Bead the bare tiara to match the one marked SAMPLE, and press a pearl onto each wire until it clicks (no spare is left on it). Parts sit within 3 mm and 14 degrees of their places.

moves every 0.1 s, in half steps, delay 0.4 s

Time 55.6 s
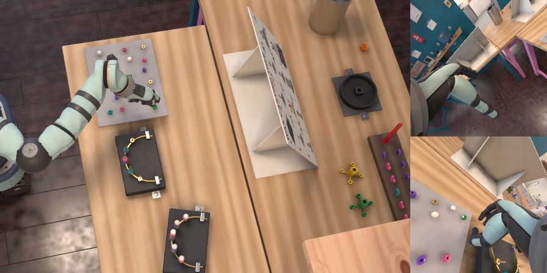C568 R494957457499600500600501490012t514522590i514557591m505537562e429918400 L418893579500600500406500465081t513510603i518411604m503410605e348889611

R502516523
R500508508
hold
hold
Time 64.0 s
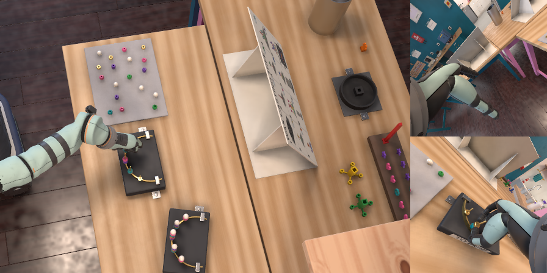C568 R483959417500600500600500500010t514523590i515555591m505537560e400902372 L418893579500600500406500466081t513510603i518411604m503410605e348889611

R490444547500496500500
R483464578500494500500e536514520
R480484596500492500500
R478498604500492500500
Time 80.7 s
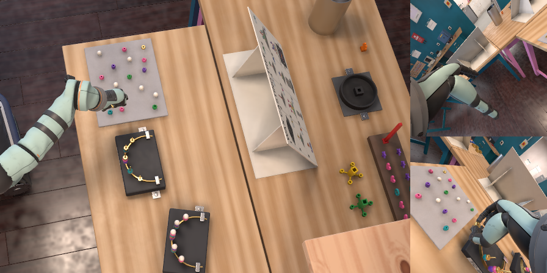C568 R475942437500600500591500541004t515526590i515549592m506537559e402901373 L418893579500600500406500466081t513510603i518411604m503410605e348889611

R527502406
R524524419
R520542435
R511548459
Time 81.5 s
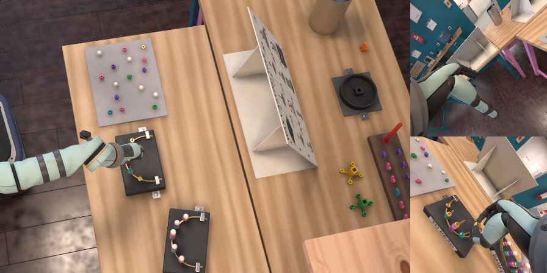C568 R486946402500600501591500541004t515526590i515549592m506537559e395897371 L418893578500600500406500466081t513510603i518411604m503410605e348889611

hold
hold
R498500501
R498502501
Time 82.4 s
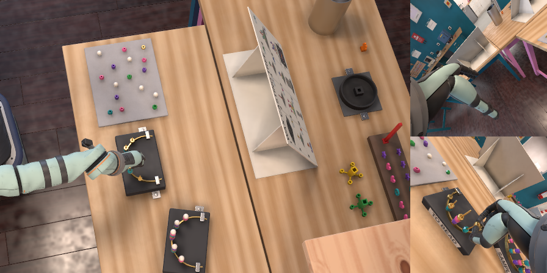C568 R487952401500600500591500541004t515526590i515549592m506537559e396898370 L418893579500600500406500466081t513510603i518411604m503410605e348889611

R496524499
R498516501
R498508501t500501500
R498502501i500499500
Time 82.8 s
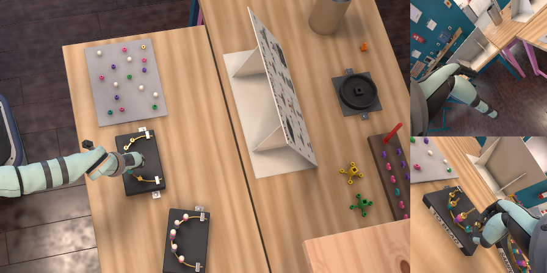C568 R487956401500600500591500541004t515526590i515549592m506537559e396899370 L418893579500600500406500466081t513510603i518411604m503410605e348889611

R498500501t500499500i500501500
Ri500502500
Rt500498500i500502500
Rt500497500i500503500
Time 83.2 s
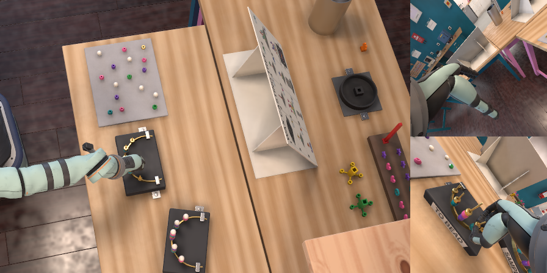C568 R487959401500600500591500541004t514526591i515549592m506537559e397900370 L418893579500600500406500466081t513510603i518411604m503410605e348889611

Rt500495500i499506500
Rt500498500m500500502
hold
R496494499m500500502
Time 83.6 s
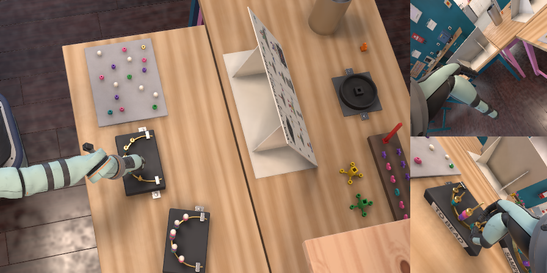C568 R487960401500600500591500541007t514524591i515551592m506537559e397900370 L418893579500600500406500466081t513510603i518411604m503410605e348889611

R496482499
R498464501m500500501
R497438503
R498418508
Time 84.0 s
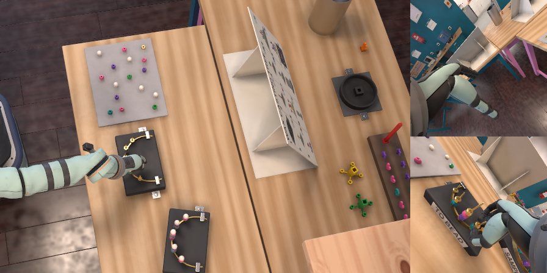C568 R487959401500600500591500541012t514522591i514556592m506536561e397900370 L418893579500600500406500466081t513510603i518411604m503410605e348889611

R500406525
R498408545500498500500
R500428570500496500500
R502450592500496500500
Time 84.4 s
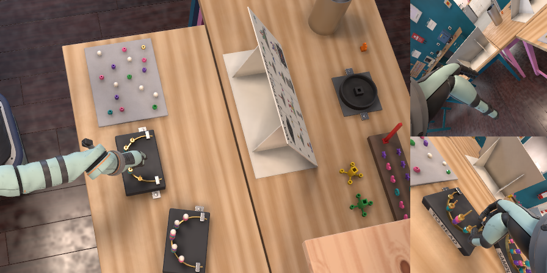C568 R487947402500600500591500541012t514522591i514556592m506536562e396897371 L418893579500600500406500466081t513510603i518411604m503410605e348889611

R504472602500496500500e554528529
R505490607500496500500e557526536
R503504606500496500500
R501514606501494498500
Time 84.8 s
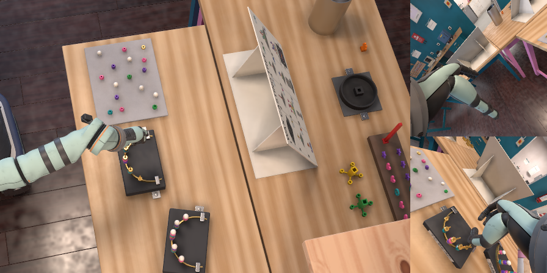C568 R487932416500600500590500543012t514522591i514556592m506536562e402900373 L418893579500600500406500465081t513510603i518411604m503410605e348889611

R503522604
R503526604502496501500
R502530602502494501500
R502534600
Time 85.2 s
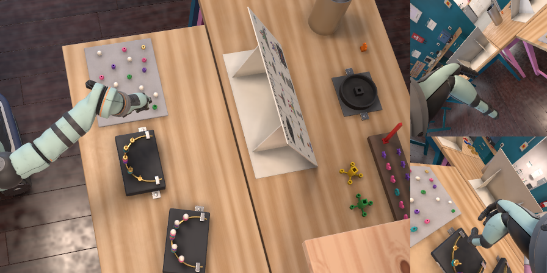C568 R489933440500600500589500546012t514522591i514556592m506536562e414906382 L418893579500600500406500465081t513510603i518411604m503410605e348889611

R503538598501496498500
R503538596501496498500
R501542596501496498500
R502544594501496498500
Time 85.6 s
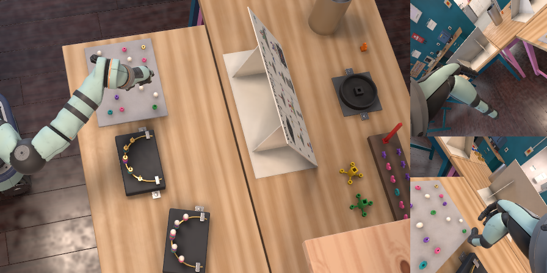C568 R490940463499600500587501549012t514522591i514556592m506536562e425912395 L418893579500600500406500465081t513510603i518411604m503410605e348889611

R502548592502496499500
R503550590502496499500
R502546579500496500500
R501542565
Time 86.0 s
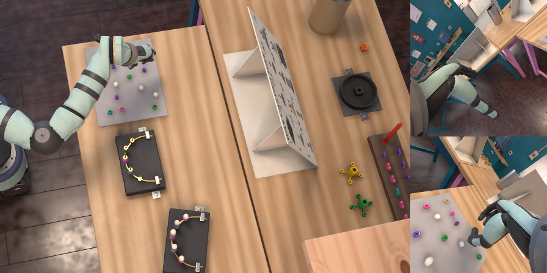C568 R491950485500600500586500552012t514522591i514556592m506536562e433919410 L418893579500600500406500465081t513510603i518411604m503410605e348889611

R501532542501498498500
R500522523
R498510508
hold
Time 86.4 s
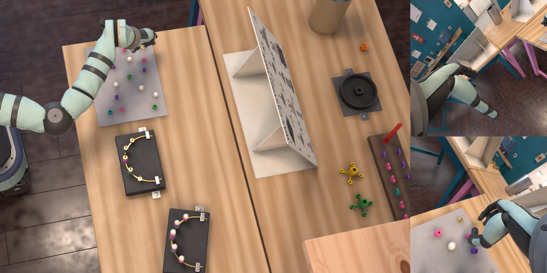C568 R492961503499600500584501554012t514522591i514556592m506536562e436925426 L418893579500600500406500465081t513510603i518411604m503410605e348889611

hold
hold
hold
hold
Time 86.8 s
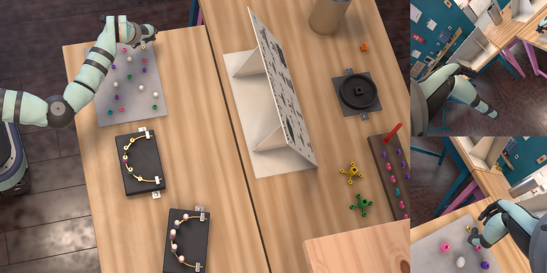C568 R492964506500600500584500554012t514522591i514556592m506536562e436927429 L418893579500600500406500466081t513510603i518411604m503410605e348889611

R499496496
hold
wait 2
R499512498
R499526498
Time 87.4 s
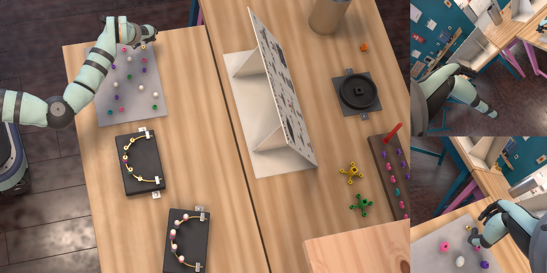C568 R492964506500600500584500554012t514522591i514556592m506536562e436927428 L418893579500600500406500466081t513510603i518411604m503410605e348889611

R498528499
R496524499
R496518499
R498510499
R499504498
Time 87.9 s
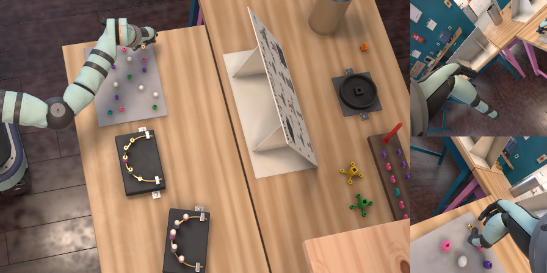C568 R493968506500600500584500554012t514522591i514556592m506536562e436930429 L418893579500600500406500466081t513510603i518411604m503410605e348889611

hold
hold
Rt500503500i500497500
Rt500505500i500495500
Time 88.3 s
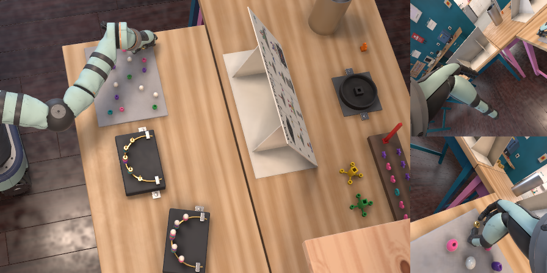C568 R492972506500600500584500554012t514522591i514556592m506536562e435931429 L418893579500600500406500466081t513510603i518411604m503410605e348889611

hold
Ri500496501
Ri500496501
Rt500501500i500495501
Rt500498499i500499499
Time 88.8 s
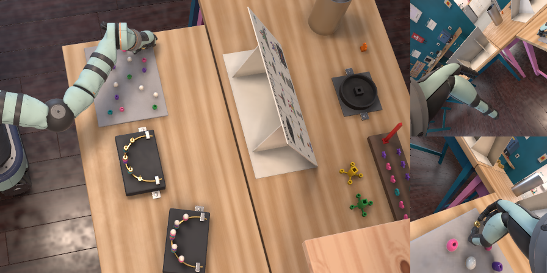C568 R492972506500600500584500554006t514526591i515553591m506536562e435931429 L418893579500600500406500466081t513510603i518411604m503410605e348889611

Rt500499499m500500499
Rt500501499i500499499m500500498
hold
Rt501502500m500500498
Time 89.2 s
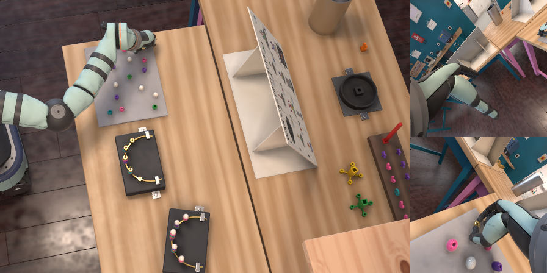C568 R492972506500600500584500554005t514526591i515550592m506536562e435931429 L418893579500600500406500466081t513510603i518411604m503410605e348889611

hold
hold
R498492499
R498488499
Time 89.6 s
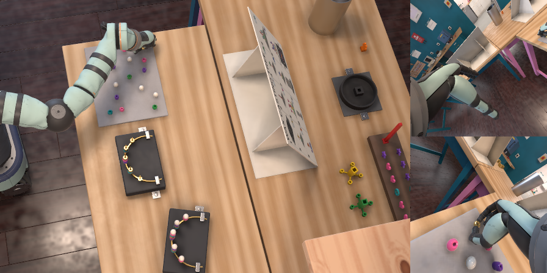C568 R492972506500600500584500554005t514526590i515550591m506537560e435931428 L418893579500600500406500466081t513510603i518411604m503410605e348889611

R497480497
R496472491
R498462468
R499454442
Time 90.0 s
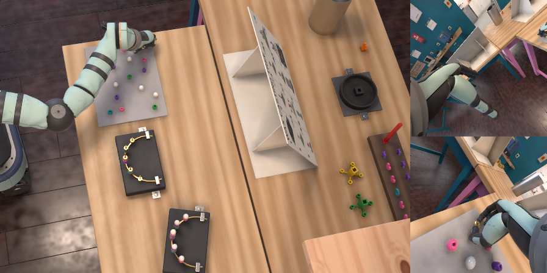C568 R492972506500600500584500554005t515526590i515550591m506537559e435931429 L418893579500600500406500466081t513510603i518411604m503410605e348889611

R499450419
R500450407
R500452401e480468426
R500456401
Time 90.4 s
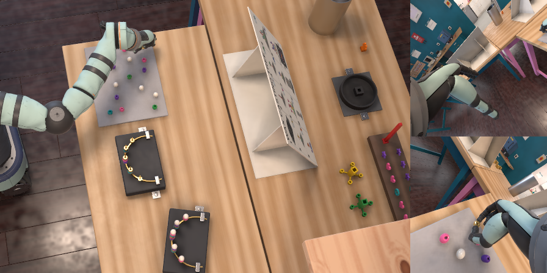C568 R492964499500600500584500554005t515526590i515550591m506537559e435927422 L418893579500600500406500466081t513510603i518411604m503410605e348889611

R500458401
R498462398
R499464396
R499466396
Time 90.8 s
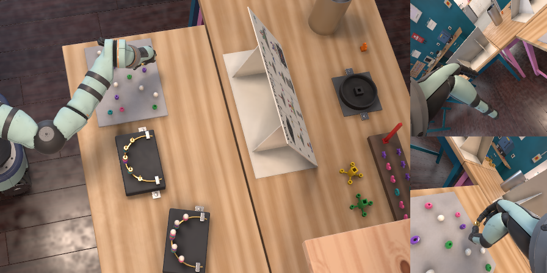C568 R493954478501600500584499554005t515526590i515550591m506537559e430921405 L418893579500600500406500466081t513510603i518411604m503410605e348889611

R499468394
R499470394
R499474396
R499478396
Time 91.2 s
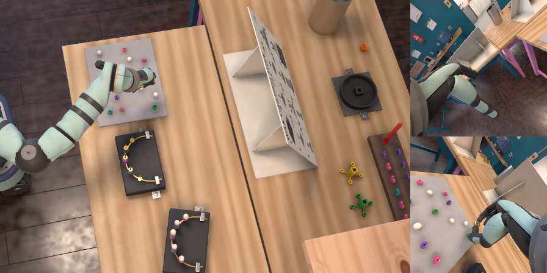C568 R493947455500600500584500554005t515526590i515550591m506537559e422915390 L418893579500600500406500466081t513510603i518411604m503410605e348889611

R499484394
R499490394
R499500394
R499510396
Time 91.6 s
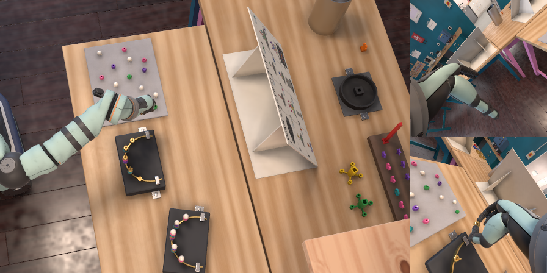C568 R493941432500600500584500554005t515526590i515550591m506537559e412910380 L418893579500600500406500466081t513510603i518411604m503410605e348889611

R498528408
R498544423
R499550450
R498546475
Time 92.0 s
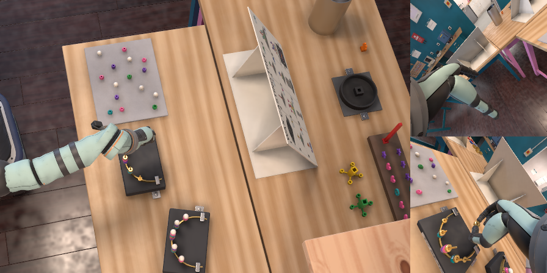C568 R493942408500600501584500554005t515526590i515550591m506537559e405906374 L418893579500600500406500466081t513510603i518411604m503410605e348889611

R496532491
R496516499
hold
hold
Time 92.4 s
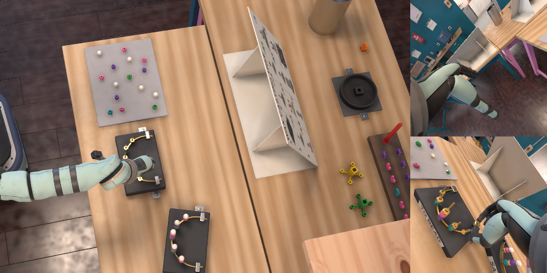C568 R494953396500600500584500554005t515526590i515550591m506537559e403909372 L418893578500600500406500466081t513510603i518411604m503410605e348889611

hold
hold
hold
R497496505
hold
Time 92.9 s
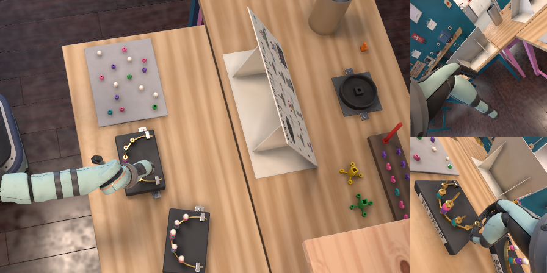C568 R494956395500600500584500554005t515526590i515550591m506537559e403909372 L418893579500600500406500466081t513510603i518411604m503410605e348889611

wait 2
R496498499
R496500499
R498502499
R498506499
R496510501
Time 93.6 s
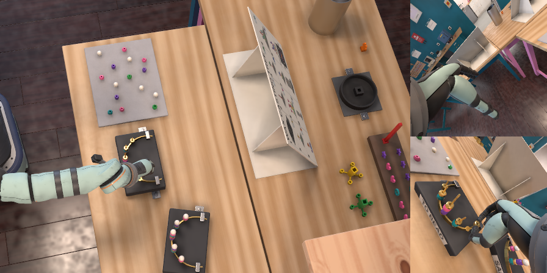C568 R494956396500600500584500554005t515526590i515550591m506537559e403909372 L418893579500600500406500466081t513510603i518411604m503410605e348889611

R496512501
R498518501e506508502
R498524501t499501500e506506502
R496516501t500501500e506508502
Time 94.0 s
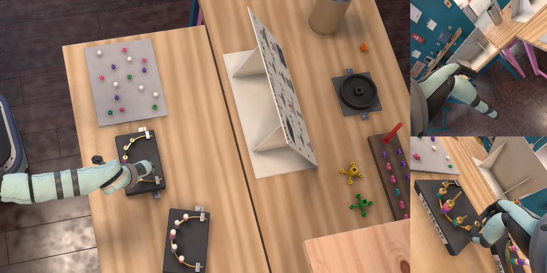C568 R494957396500600500584500554005t515526590i515550591m506537559e403910372 L418893579500600500406500466081t513510603i518411604m503410605e348889611

Rt500499500i500501500
R498496499i500502500
Rt500497500i500503500
R496496501t500497500i500503500
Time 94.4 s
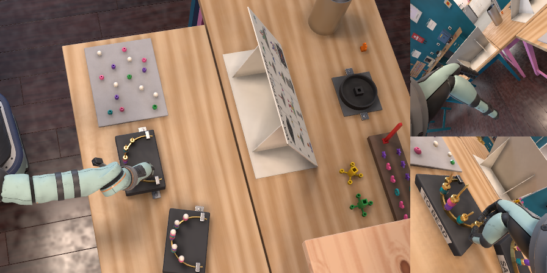C568 R494963396500600500584500554005t515526590i515550591m506537559e403911372 L418893579500600500406500466081t513510603i518411604m503410605e348889611

Rt500497500i499504500m500500501
R498494501t500499500m500500502
R498486501
R498472501i500501500m500500502
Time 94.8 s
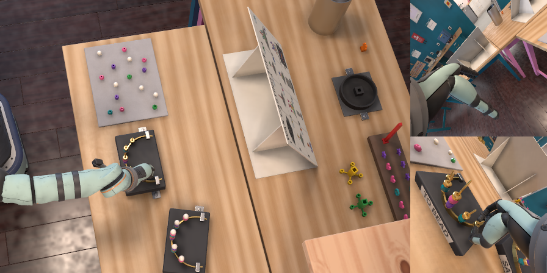C568 R494963396500600500584500554008t515524590i515552591m506537559e403911372 L418893579500600500406500466081t513510603i518411604m503410605e348889611

R496456501
R496448501
R496458501
R498472499
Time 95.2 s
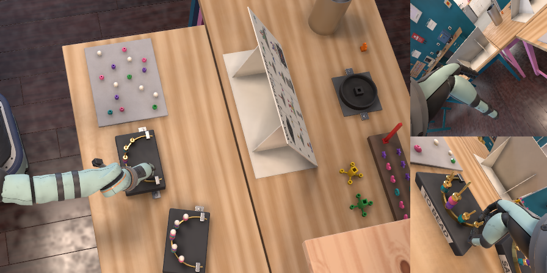C568 R494961396500600500584500554011t515523590i514556592m506536561e403910372 L418893579500600500406500466081t513510603i518411604m503410605e348889611

R498486499
hold
hold
hold
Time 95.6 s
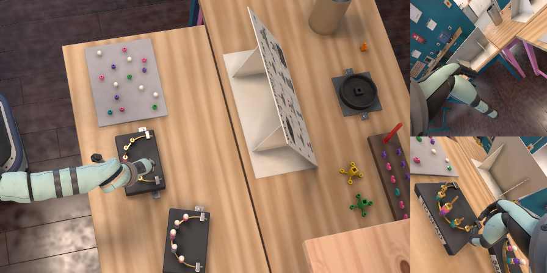C568 R494952396500600500584500554011t515523590i514556592m506536562e403908372 L418893579500600500406500466081t513510603i518411604m503410605e348889611

Rt500497504i500504505m499500504
Rt500489511i500514512m499504519
Rt501478514i502525513m499524537
Rt500472509i503525508m500546538
Rt499477503i505519502m499545525
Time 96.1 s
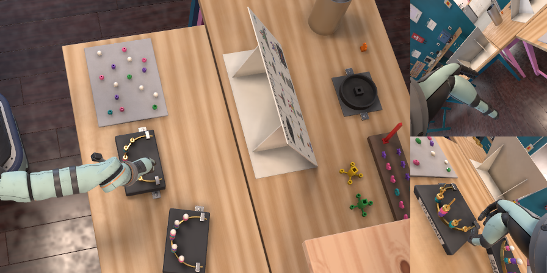C568 R494952396500600500584500554012t515522591i514557593m505536563e403908372 L418893579500600500406500466081t513510603i518411604m503410605e348889611

Rt498486499i504509499m502534508
Rt498494499i503504499m501516500
hold
hold
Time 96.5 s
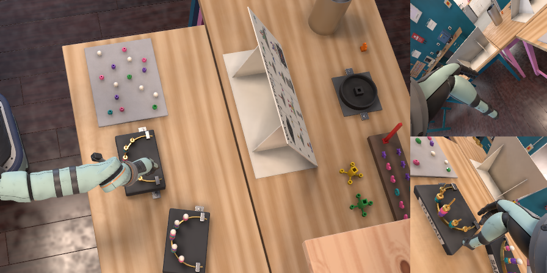C568 R494952396500600500584500554071t515496604i517585605m504573605e403908372 L418893579500600500406500466081t513510603i518411604m503410605e348889611

R498488501t500502501i500497501m500498500
R497478503t500508501i500491501m500491500
R494462507t500512501i500488501m500488500
R493448512500504500500t500512501i500489500m500488500
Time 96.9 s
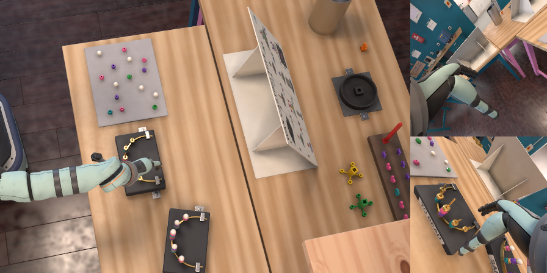C568 R494952396500600500584500554081t513490603i520589604m505589605e403908372 L418893579500600500406500466081t513510603i518411604m503410605e348889611

R487440532500512500500i500490500m500488500
R482442551500520500500t500506499i500489500m500488500
R478460567500526500500t500503498i500489500m500488500
R476484574500530500500t499506499i500489500m500488500
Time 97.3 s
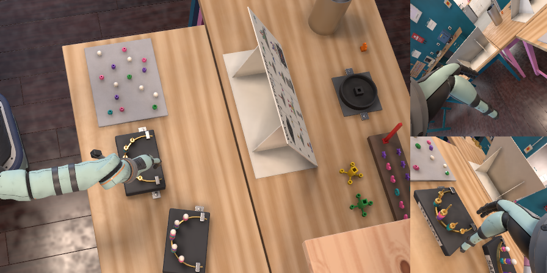C568 R493944397500600500585500553066t513499605i520577606m505578605e402905373 L418893578500600500406500466081t513510603i518411604m503410605e348889611

R475504578500532500500t500510500i500489500m500489500
R475516578502532499500t500511500i500494500m500495500
R477524579502532499500t500511500i500495500m500496500
R475532578502534501500t500500499
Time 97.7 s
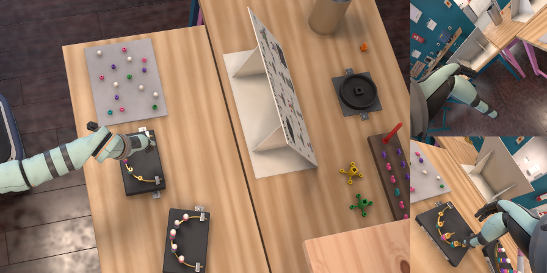C568 R489937411500600499593500536045t513507605i520565606m505564605e401901373 L418893579500600500406500465081t513510603i518411604m503410605e348889611

R474538580502534501500t500500499i500497499m500497499
R475542578500532500500t500503500i500499500m501500500
R477546577500530500500
R479548571502530501500m500501500
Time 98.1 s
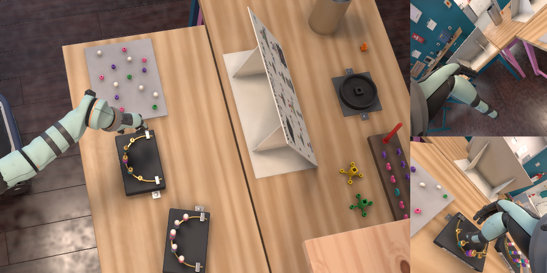C568 R484943428500600500599500511027t513518605i520557606m505557605e406904375 L418893579500600500406500465081t513510603i518411604m503410605e348889611

R480544559502524501500t500501500i500499500m500499500
R484536545500518500500t500502500i500500499m499500500
R488528530500512500500
R491520516500506500500i500501500m500501500
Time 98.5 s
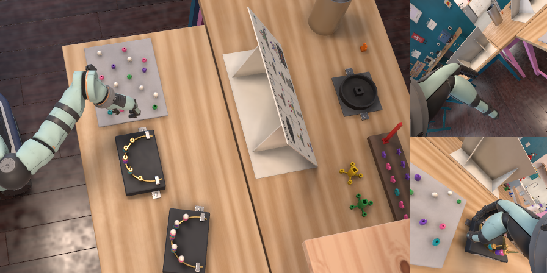C568 R480954445500600500599500487024t513520604i520556606m506557605e417913384 L418893579500600500406500465081t513510603i518411604m503410605e348889611

R496508507
hold
hold
hold
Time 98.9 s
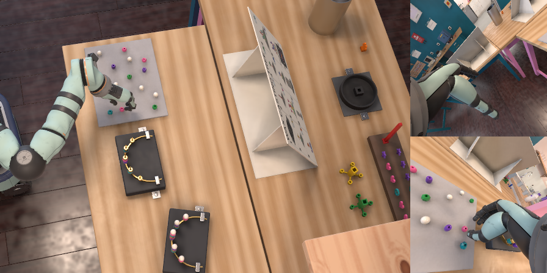C568 R477961452500600500597500478022t513521604i520556605m505557605e422918389 L418893579500600500406500466081t513510603i518411604m503410605e348889611

hold
R499498498
hold
R499498498
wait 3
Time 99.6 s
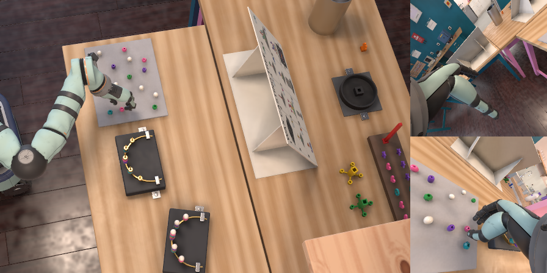C568 R477961453500600500597500478023t513522604i520557605m505557605e422918390 L418893579500600500406500466081t513510603i518411604m503410605e348889611

R498508499
R498520501
R498524501
R498524499
